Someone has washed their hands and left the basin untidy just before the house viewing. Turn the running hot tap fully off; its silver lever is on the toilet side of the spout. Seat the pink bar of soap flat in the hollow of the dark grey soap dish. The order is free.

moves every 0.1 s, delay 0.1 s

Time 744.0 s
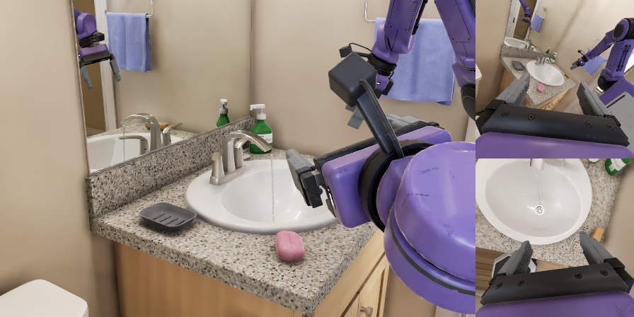C519 R570569529467592522516483597094e577477445 L525535361491509599594468512094e604502278

hold
R492500498500501501500
R480500496500503502500
R462500492499505504500
R445500489499507507500
R432501486498508508500
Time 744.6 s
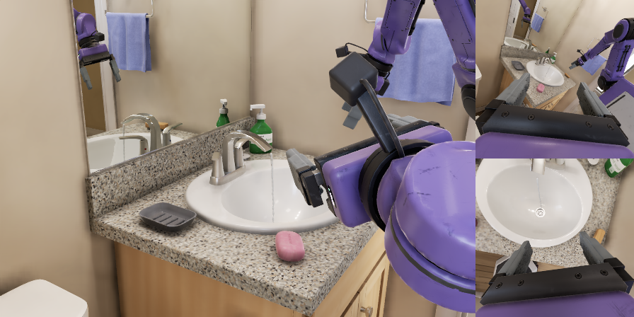C519 R566569528466591522518483597094e575478442 L525535361491509599594468512094e604502278

R425503485498509509500
R422505484498509510500
R421507484498510510500
R422510484498510510500
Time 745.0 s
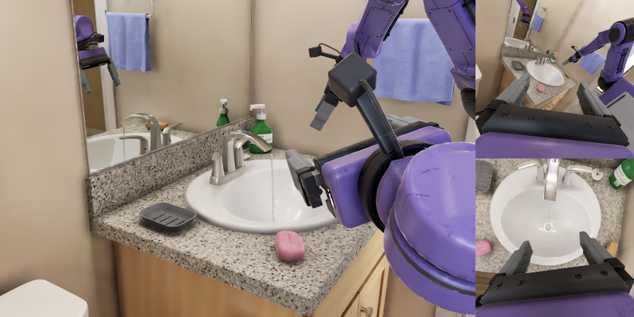C519 R546569524461589524528487595094e569484435 L525535361491509599594468512094e604502278

R422513484498510510500
R423518484498510510500
R424522484498510510500
R427528486498510510500
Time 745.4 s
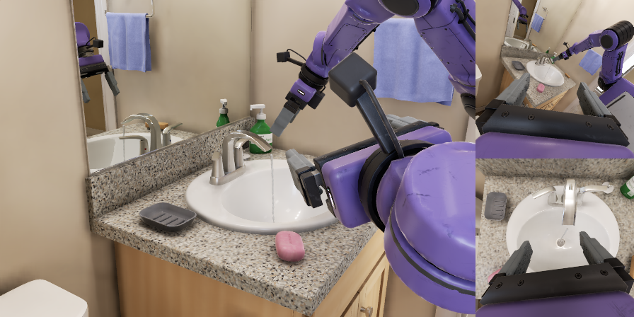C519 R520573519455585527540492591094e561496428 L525535361491509599594468512094e604502278

R429534488498510511500
R434540492498508509500
R440546497499506507500e474545507
R449548501
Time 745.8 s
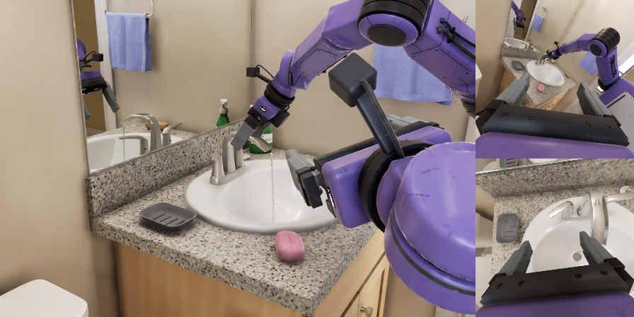C519 R501582515450581530548498588094e555504427 L525535361491509599594468512094e604502278

R460547504
R470541505
R480533506
R488523505500500501500
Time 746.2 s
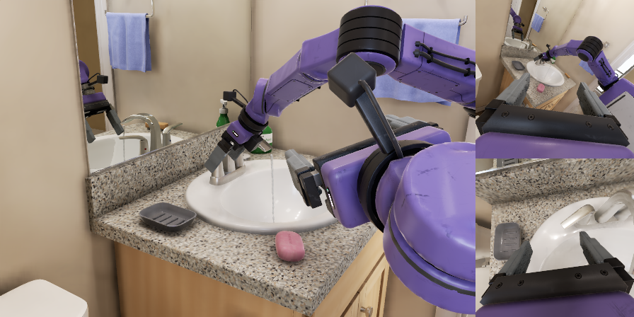C519 R487596516449580531551500586094e549516430 L525535361491509599594468512094e604502278

hold
hold
hold
hold
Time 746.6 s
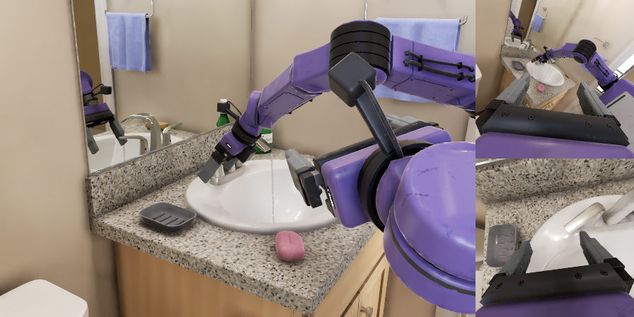C519 R484601517448580531551500586094e547520433 L525535361491509599594468512094e604502278

hold
R498499501
R496499502
R494498502
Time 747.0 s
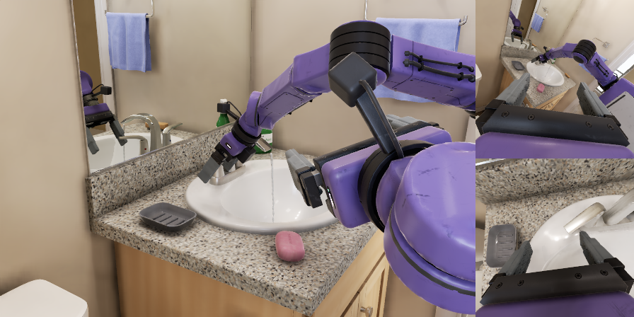C519 R484601517448580531551500586094e547520433 L525535361491509599594468512094e604502278

R493498503
R493497503
R493497503
R493497502
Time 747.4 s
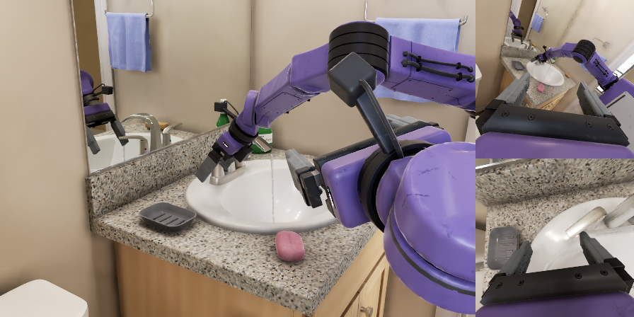C519 R482601518448580531551500586094e546521434 L525535361491509599594468512094e604502278

R493498501
R490498501501500501500
R488498501
R488498501
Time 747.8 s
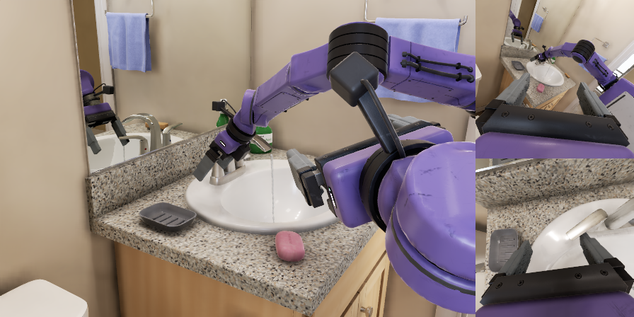C519 R481601518448580531552501586094e546521435 L525535361491509599594468512094e604502278

R489498501
R489498500
R489498500
R489498500
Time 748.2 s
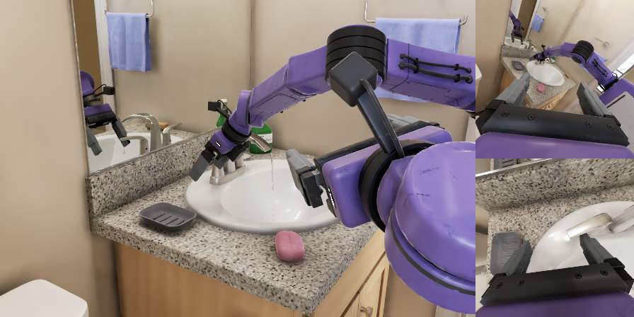C519 R478601518448580531552500585094e546522435 L525535361491509599594468512094e604502278

R488498500
R488498500
R489498500
R489498500
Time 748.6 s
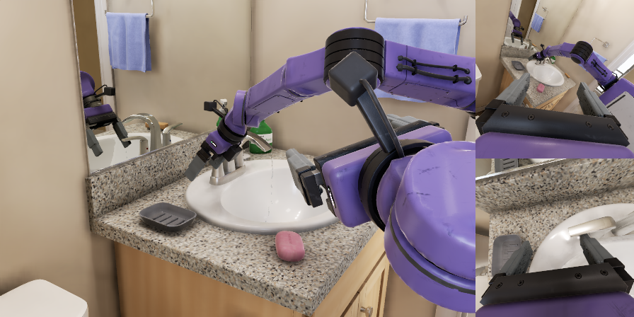C519 R475601518448580531552501585094e545523436 L525535361491509599594468512094e604502278

R491498501
R491498501
R491498501
R489498502
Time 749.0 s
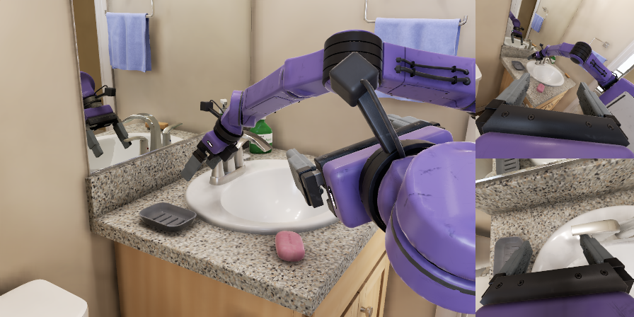C519 R474601518448580531552501585094e545524437 L525535361491509599594468512094e604502278

R499501500500500500500
hold
hold
hold
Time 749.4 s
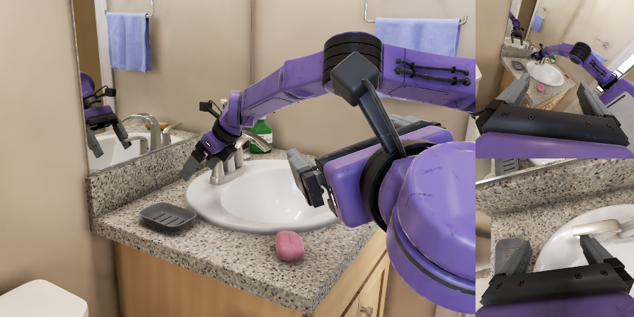C519 R473601518449580532554501584094e545524437 L525535361491509599594468512094e604502278

hold
hold
R509494494 L500500500
R518488487500499500500
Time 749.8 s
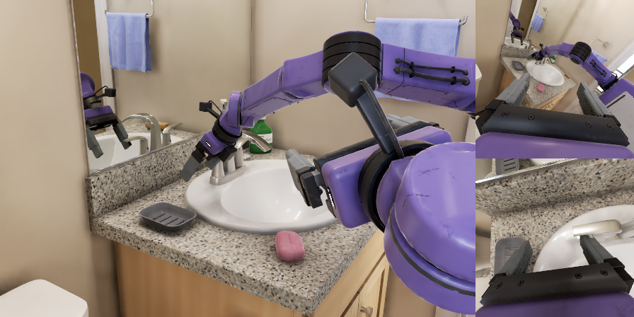C519 R473601518448580531553501585094e545524437 L525535361491509599594468512094e604502278

R531483474500496499500
R541481462500492498500
R547484452500488497500e526456467
R549489446499485497500e532445476
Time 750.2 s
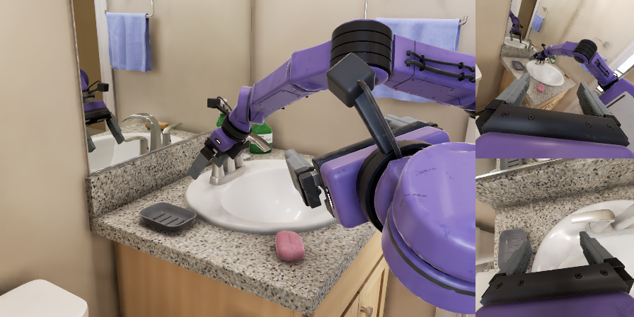C519 R480597513448580530550501586094e548519430 L525535361491509599594468512094e604502278

R549495443499484497500e536439487
R548500440499483496500e538439495
R546504438499482496500e538444502
R545507436499482495500e538449505
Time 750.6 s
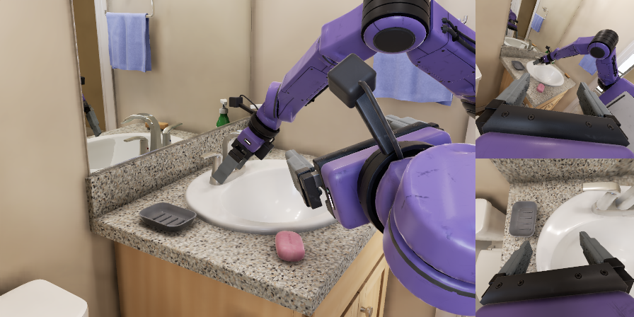C519 R496594495446581521535500594094e560498424 L525535361491509599594468512094e604502278

R544509435499482496500e537455507
R544510435499482496500e535461508
R544512437499482496500e533467509
R542513439499483496500e529473509
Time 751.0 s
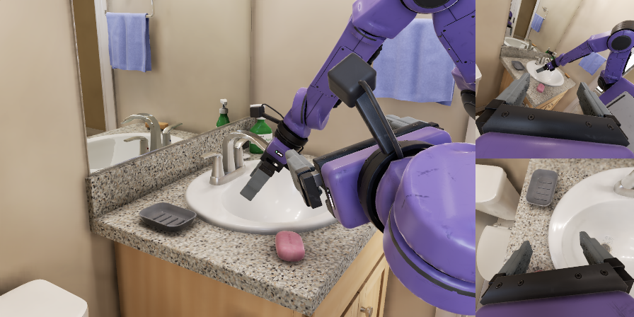C519 R507596478446583512520499598094e568489424 L525535361491509599594468512094e604502278

R538513445499484496500e523479510
R533513452499487496500e516484509
R525513463499490497500e509490508
R518512473e503495506
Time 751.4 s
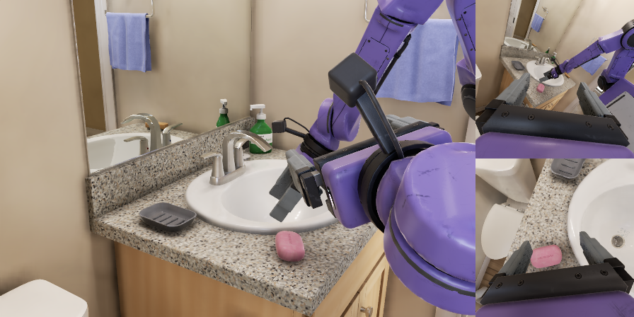C519 R520601460448585502502499600094e577481426 L525535361491509599594468512094e604502278

R511509484e500499505
Re499499503
hold
hold
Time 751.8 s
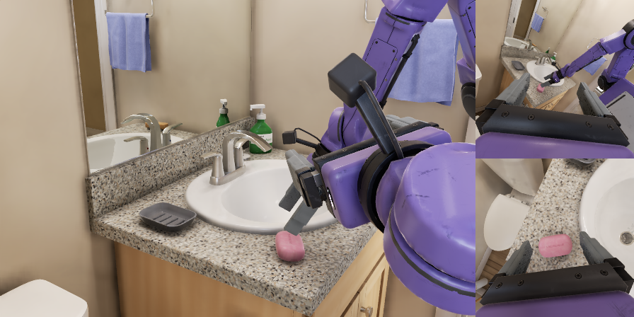C519 R524603455449586500499499600094e577481427 L525535361491509599594468512094e604502278

hold
hold
R499511499499500500500
R498521499e480518495
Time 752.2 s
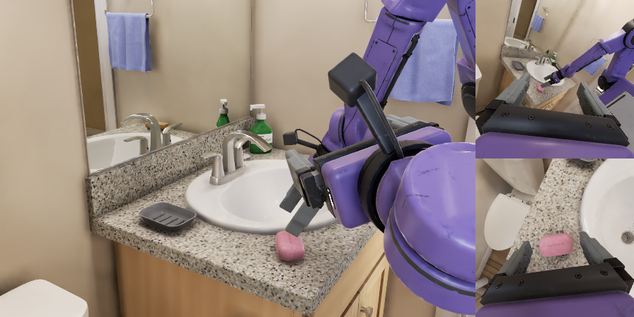C519 R524603454449586500499499600094e576481427 L525535361491509599594468512094e604502278

R497529499499501500500e472524497
R497531499e472525497
R498527499e476523496
R500521500e482520495
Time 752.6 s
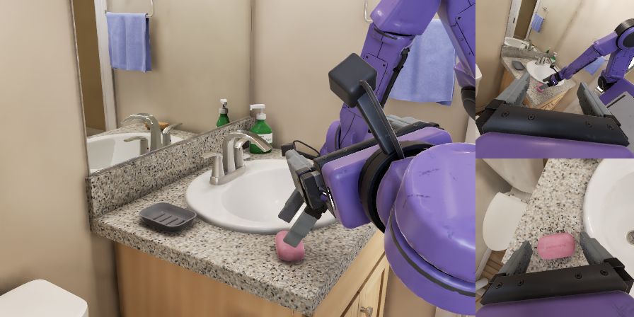C519 R523610454449586499499501600094e570486426 L525535361491509599594468512094e604502278

R500513500e489513495
R501507500e494508497
Re498503499
hold
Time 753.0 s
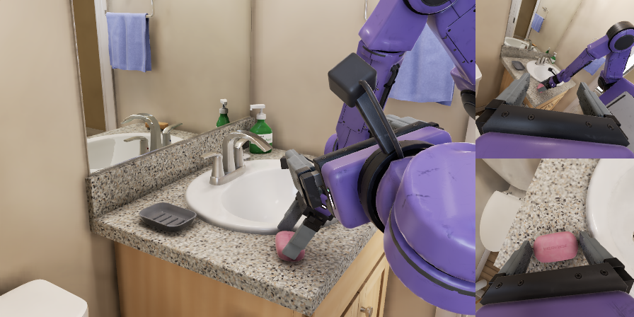C519 R523615454449586499500501600094e566491425 L525535361491509599594468512094e604502278

hold
hold
R500500500500500500460
R500500500500500500460
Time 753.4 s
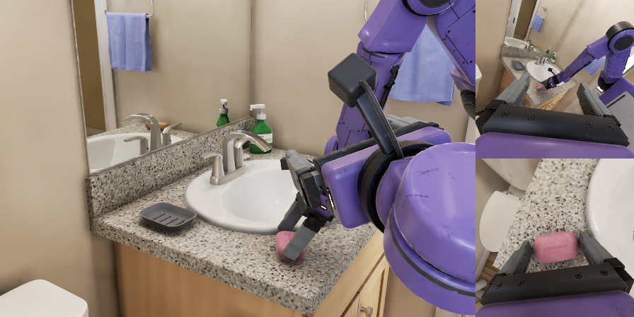C519 R523616454449586499500501600094e566491425 L525535361491509599594468512094e604502278

R500500500500500500460
R500500500500500500490
R500498500500500500490
R499490501500500500490
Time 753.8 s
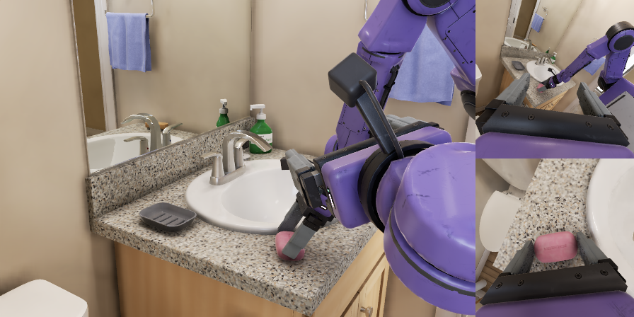C519 R523616454449586499500501600083e566491425 L525535361491509599594468512094e604502278

R496480502500499500500
R487467506500494500500
R476460510500488500500
R463461516500482500500
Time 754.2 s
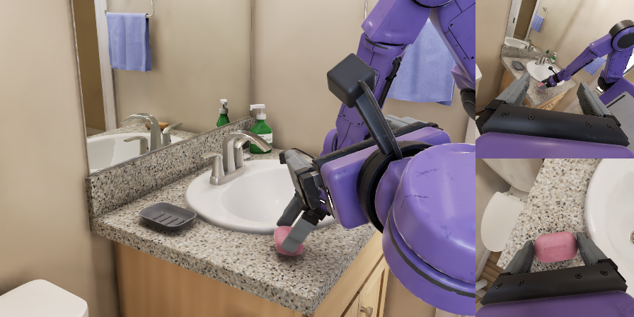C519 R522612454449586499498500600083e569487427 L525535361491509599594468512094e604502278

R453469521499479500500e515479608
R452479523500479500500e511495616
R454487524500481502500e505507596
R458492523501483502500e495513551
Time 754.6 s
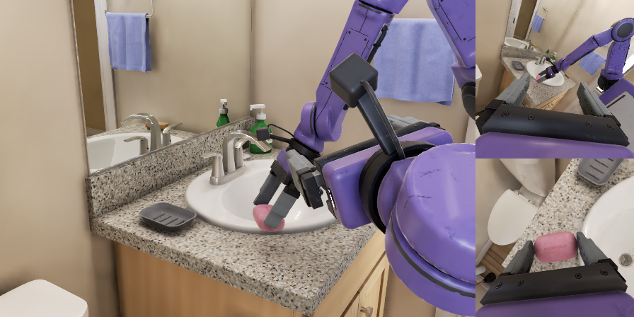C519 R510602459451586488479501598083e573479454 L525535360491509599594468512094e604502278

R456494523501483502500
R451495523501480501500
R446495525501477500500 L500500498
R443497527500475500500
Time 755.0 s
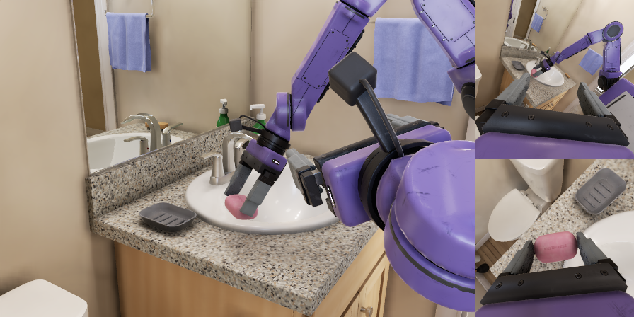C519 R497599466452585480462500592083e569484465 L525535361491509599594468512094e604502278

R442498529500474500500
R442498530500474500500
R442500530501474501500
R443504530501475501500e463573514
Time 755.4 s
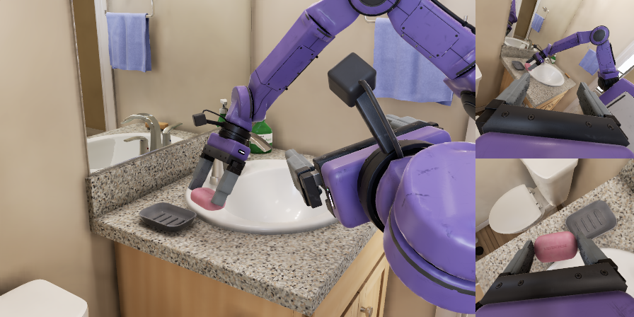C519 R477599475460585466436501577083e555500465 L525535361491509599594468512094e604502278

R448510527501479501500e467581511
R456517523500483501500e474587511
R469522515500489501500e483577510
R481523508
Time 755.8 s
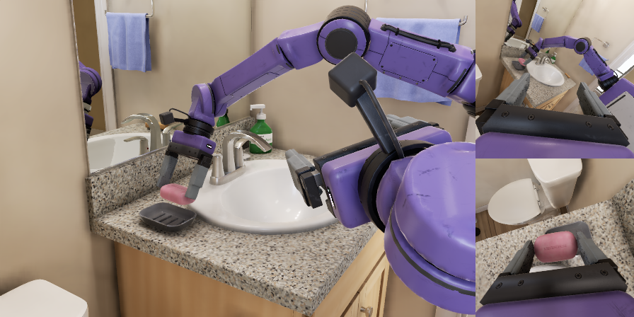C519 R463601483468586460422501563083e547518468 L525535361491509599594468512094e604502278

R490519503
hold
hold
hold
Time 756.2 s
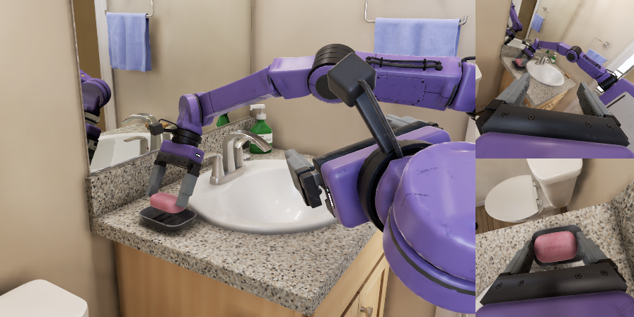C519 R458607485470586458419500559083e545533470 L525535361491509599594468512094e604502278

hold
hold
R500500499
R500502500
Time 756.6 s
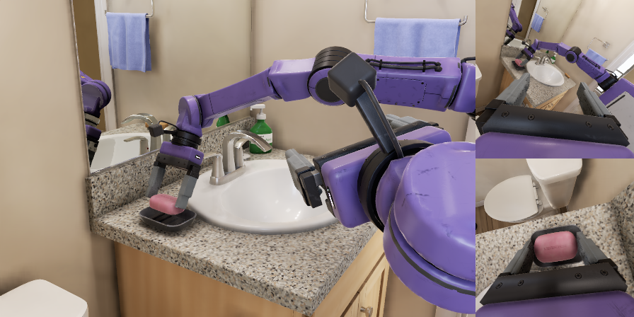C519 R458607485470586458419500559083e545534471 L525535361491509599594468512094e604502278

R500504500
R500506500
R500508500
R500508500
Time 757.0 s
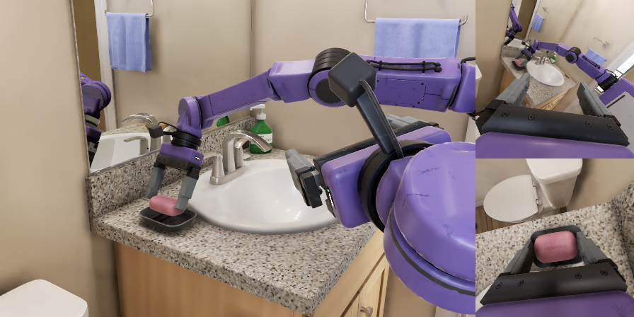C519 R458609485470586458419500559083e545535471 L525535361491509599594468512094e604502278

R500508500
R500508500
R500508500500499500500
R500507500
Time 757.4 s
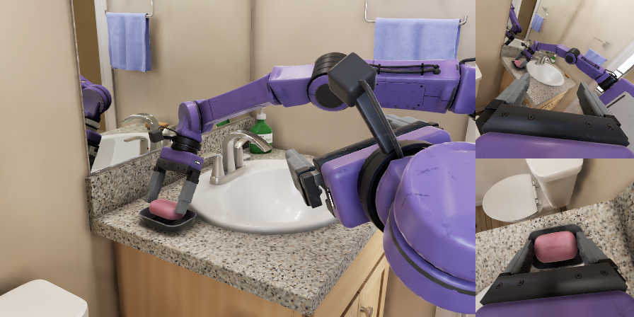C519 R458611485470586458419500559083e545538471 L525535361491509599594468512094e604502278

R500506500
R500505500
R501505500
R500504500
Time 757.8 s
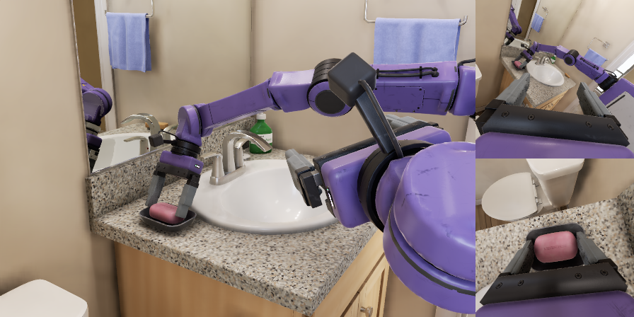C519 R458613485470586458419500558083e545540472 L525535361491509599594468512094e604502278

R500505500
R500500500
hold
hold
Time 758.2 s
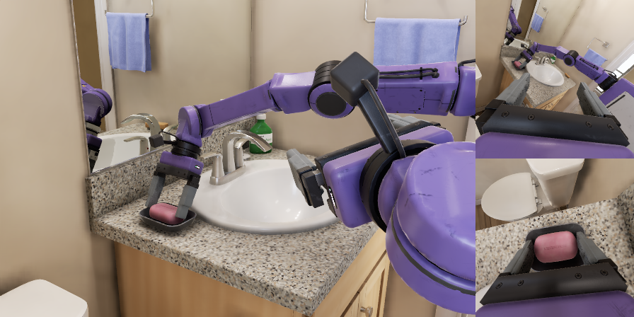C519 R458613485470585458419500558083e546541472 L525535361491509599594468512094e604502278

hold
hold
hold
R500500500500500500510
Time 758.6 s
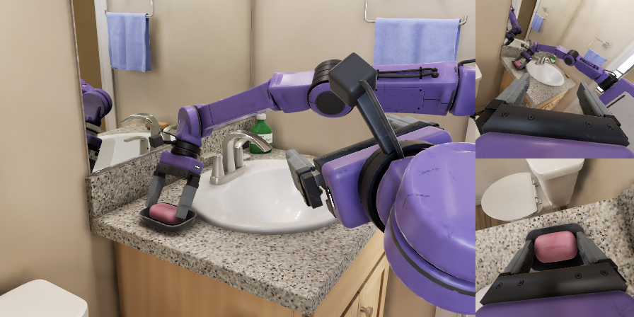C519 R458613485470586458419500558083e546540472 L525535361491509599594468512094e604502278

R500500500500500500508
hold
hold
R501498500
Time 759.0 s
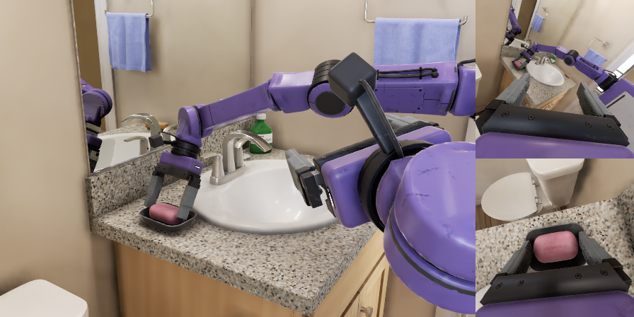C519 R458613485470586458419500558091e546540472 L525535361491509599594468512094e604502278

R501493500
R501484500
R502471502
R504461506
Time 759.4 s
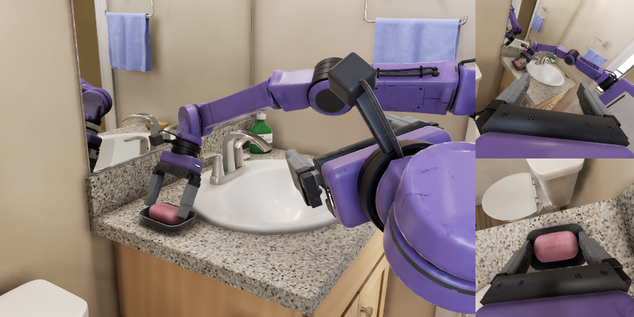C519 R458612485470586458419500558091e545539472 L525535361491509599594468512094e604502278

R509454513
R514452520
R518455523
R518461524e508470501
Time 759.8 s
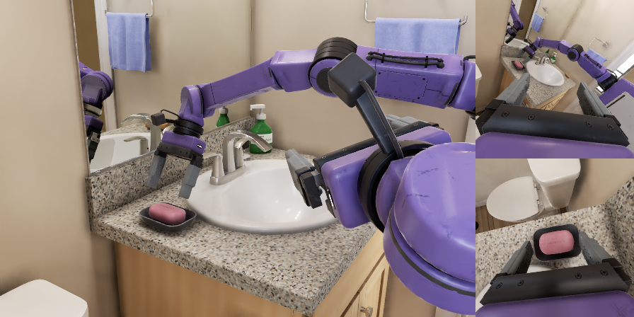C519 R460598488470585458419500558091e547525471 L525535361491509599594468512094e604502278

R516468522
R513476518
R508484511
R505492506
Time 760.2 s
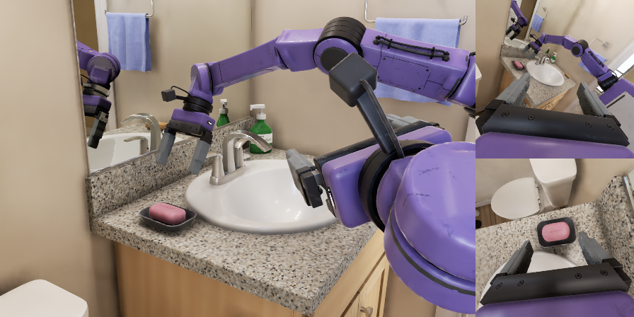C519 R464589494470585458419500558091e548520472 L525535361491509599594468512094e604502278

hold
hold
hold
hold
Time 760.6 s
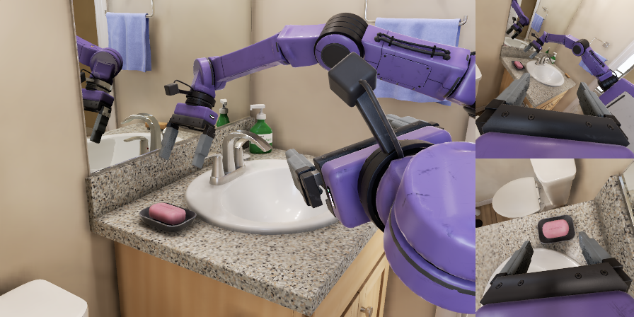C519 R466587496470586458419500558091e548519472 L525535361491509599594468512094e604502278

hold
hold
hold
hold
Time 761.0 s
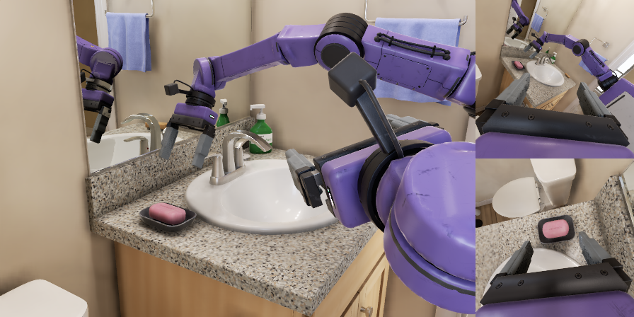C519 R466587496470586458419500558091e548519472 L525535361491509599594468512094e604502278

hold
hold
hold
hold
